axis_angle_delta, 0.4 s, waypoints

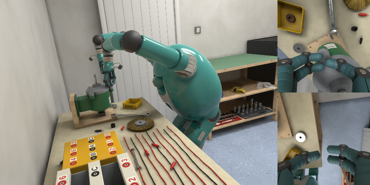R 462 -260 1014, -1 0 -100, -4 -100 0, 13, tips 0 -16 130, 12 14 131, -12 14 131. L 464 6 986, 12 0 -99, 50 86 6, 3, tips 0 11 129, 12 -11 131, -12 -7 130. Base. Camera 578 1176 1282, -23 -93 -29, -96 27 -12

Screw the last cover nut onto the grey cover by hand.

right position: 0.0 0.0 0.0; gripper: 1.3; thumb: 0.0 0.1 -0.1; index: 0.0 0.0 0.0; middle: 0.0 -0.1 0.0
left position: -0.1 -0.2 0.0; rotation: 0.11 -0.01 -0.99 23.4; gripper: 0.0; thumb: 0.0 -0.3 -0.2; index: 0.0 0.5 -0.2; middle: 0.0 0.2 -0.2
base: 0.0 0.0 0.0
